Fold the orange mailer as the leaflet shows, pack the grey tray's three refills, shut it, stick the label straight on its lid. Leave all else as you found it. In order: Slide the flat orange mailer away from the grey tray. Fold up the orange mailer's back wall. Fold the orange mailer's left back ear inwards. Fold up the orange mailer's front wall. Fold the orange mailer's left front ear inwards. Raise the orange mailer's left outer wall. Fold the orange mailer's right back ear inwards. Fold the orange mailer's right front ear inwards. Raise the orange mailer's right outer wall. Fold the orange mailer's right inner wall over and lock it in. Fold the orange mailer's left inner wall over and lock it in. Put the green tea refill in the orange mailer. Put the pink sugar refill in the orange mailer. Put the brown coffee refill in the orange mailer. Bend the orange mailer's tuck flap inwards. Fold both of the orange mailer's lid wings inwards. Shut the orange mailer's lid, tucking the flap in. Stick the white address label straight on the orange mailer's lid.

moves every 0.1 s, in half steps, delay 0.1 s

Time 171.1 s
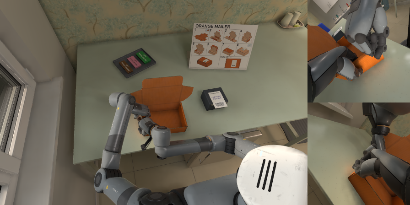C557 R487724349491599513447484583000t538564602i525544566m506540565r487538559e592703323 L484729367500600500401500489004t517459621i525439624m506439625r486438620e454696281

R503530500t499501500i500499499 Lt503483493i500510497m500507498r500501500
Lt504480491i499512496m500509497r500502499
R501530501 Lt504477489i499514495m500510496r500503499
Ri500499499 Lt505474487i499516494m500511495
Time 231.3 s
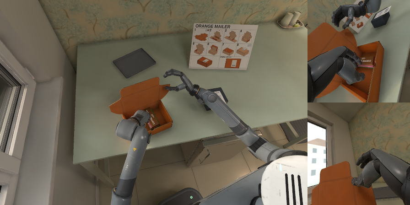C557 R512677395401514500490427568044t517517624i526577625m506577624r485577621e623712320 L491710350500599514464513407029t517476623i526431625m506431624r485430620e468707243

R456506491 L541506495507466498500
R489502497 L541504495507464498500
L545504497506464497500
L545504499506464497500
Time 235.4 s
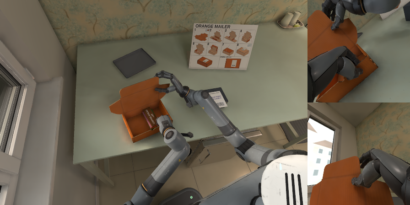C557 R503679393401514500488414549044t517517624i526577625m506577624r485577621e609714317 L516724355493597523527524407000t517460622i524446624m506448624r487450621e477712250

R503498489537494500500e487494507
R504498484537494500500e497492511
R503500483540496500500t498500500e506492517
R503500483540496500500t496501500i500499500e509490520
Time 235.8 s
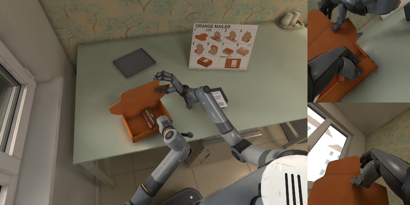C557 R504678390401514500487404524045t520516624i526577625m506577624r485577621e609713319 L515724355493597523528524407000t517460622i524446624m506448624r487450621e477712250

R501502482538494498500e506490520 L501502499500500500500
R500502483538494498500e499490516
R500504483541496498500t493501499 Lt505471486
R498504482541496498500
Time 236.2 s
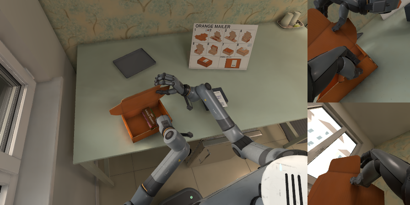C557 R505678387401513500487401497045t521516624i526577625m506577624r485577621e609711322 L515724355493597523528525407000t517460622i524446624m506448624r487450621e477712250

R497506483541496498500t492502499
R497506486541496498500t491502499i500498500
R497508489541496498500t495503500r500496500
R496510490538496498500t498507500i500496500m500498500r500494500
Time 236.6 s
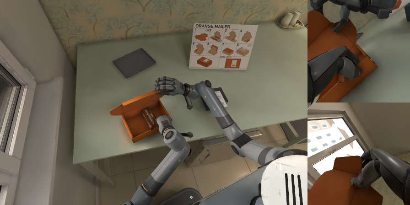C557 R506679384401513500487406470045t518516623i526577625m506577624r485577621e607709325 L515724355493597523528524407000t517460622i524446624m506448624r487450621e477712250

R497510492535496498500
R497512492535496498500t498504500i500498500m500499500
R496514493533496498500t498500500
R494516494527496498500t497498500i500499500m500501500
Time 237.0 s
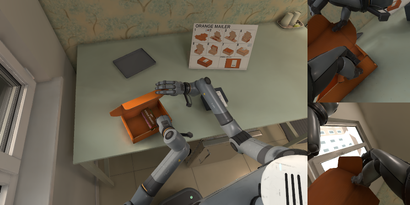C557 R506681382401513500489416447039t520521624i526576625m506576624r485571621e606707328 L515724355493597523528524407000t517460623i524445625m506448624r487450620e477712250

R494520497523498497500t497497500
R493524499518498498500t497496500
R491526497514498497500t497495500i500500499
R492526500508500497500
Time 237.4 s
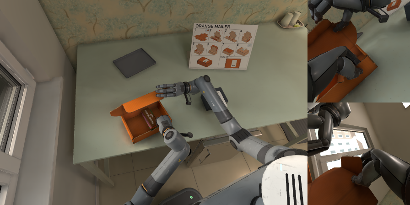C557 R506684382401513500490424436038t519522623i526577625m506577624r485571621e605706329 L515724355493597523528524407000t517460623i524446625m506448624r487450620e477712250

R493528502m500501500
R493530504497502497500t498495500i500499500
R494528503494502497500
Ri500498501
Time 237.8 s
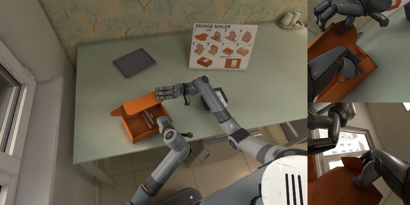C557 R505688382401513500490424435041t518521623i526579624m506577624r485571621e604706328 L515724355493597523528524407000t517460623i524445625m506448624r487450620e477712250

hold
Ri500496500
Rt499500500i500495500m500499500
Rt499501500i500494500
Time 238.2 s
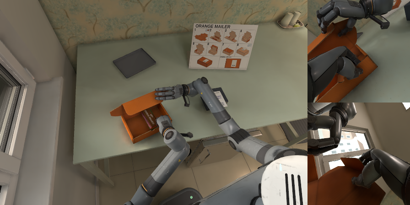C557 R505689382401513500490424436044t518519623i527580625m506577624r485571621e604706328 L515724355493597523528524407000t517460623i524445625m506448624r487450620e477712250

R497502500503500497500e506496506
R497492497506500497500e509494508
R497484497t499499500i500497499
R499480499
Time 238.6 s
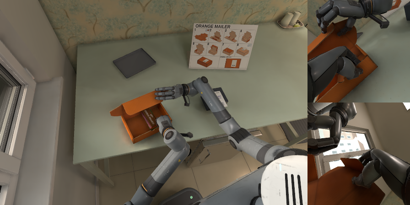C557 R505687382401513500490425434041t517520623i526577625m506577624r485571621e605706329 L515724355493597523528524407000t517460623i524446625m506448624r487450620e477712250

R500480500493502499500t500498501i500499500
R500480500484502499500m500501500
R500484503479504499500t499498500 Lt503483494i499512495m500504498r500503499
R500484503475504500500 Lt500498500i500501500m500501500r500501500
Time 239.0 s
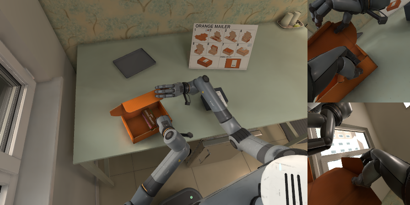C557 R505683382401514500489421440042t518518624i526577625m506577624r485571621e606706328 L515724355493597523528524407000t517460623i524446625m506448624r487450620e477712250

R500486506469504500500 L501492499t500501500i500499500m500499500r500499500
R500488506466506500500t500499500 L501482499i500498500m500498500r500498500
R504492510467506499500i500501500r499506500 L491464494t500501499i500498499m500498499r500497500
R516496515472506498500 L473444485t500501499i500497500m500497500r500497500e479486502
